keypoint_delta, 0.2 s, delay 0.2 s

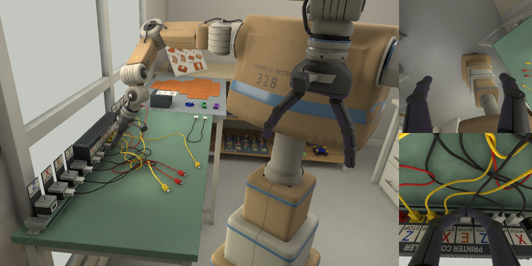R -306 532 1009, -43 90 3, -8 0 -100, 0, tips 0 -6 147, 0 9 148. L 196 220 454, 0 100 0, -77 0 64, 126, tips 0 75 146, 0 -74 147. Base. Camera 583, 2 42 91, 100 -5 0

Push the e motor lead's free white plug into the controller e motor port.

R485497501498499500497499500t500514494i500480490 L502500499499501500499501500 B500500500
